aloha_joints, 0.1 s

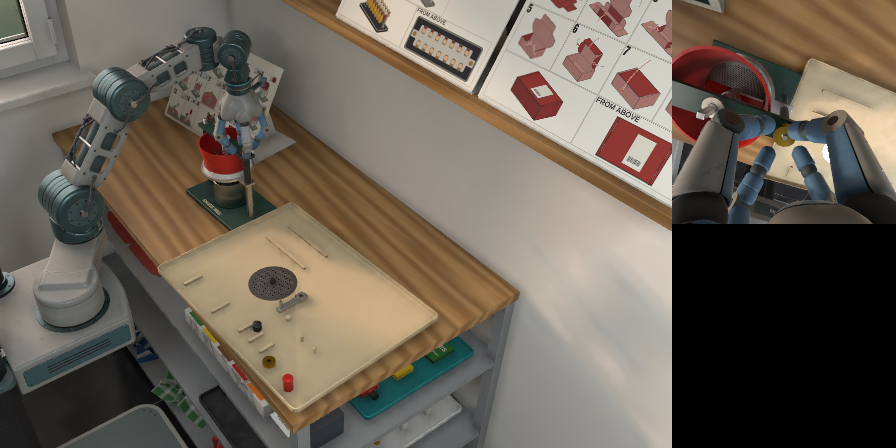R joints -58 54 30 58 45 90 70, 581 120 235, 2 1 -100, -36 -93 -1, 36, tips 0 -27 158, 20 0 154, 0 28 158, -29 0 158. Torso joints 594. Base. Camera -184 -1283 1263, 47 62 -63, 80 -60 1
[-1.013, 0.942, 0.531, 1.018, 0.792, 1.577, 1.217, 0.23, 0.000, -0.027, 0.158, 0.020, 0.000, 0.154, 0.000, 0.028, 0.158, -0.029, 0.000, 0.158, 0.594, 0.000, 0.000, 0.000]

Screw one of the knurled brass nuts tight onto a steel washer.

[-1.021, 0.951, 0.544, 1.010, 0.794, 1.579, 1.206, 0.22, 0.000, -0.027, 0.158, 0.042, 0.000, 0.161, 0.000, 0.027, 0.158, -0.027, 0.000, 0.158, 0.594, 0.000, 0.000, 0.000]
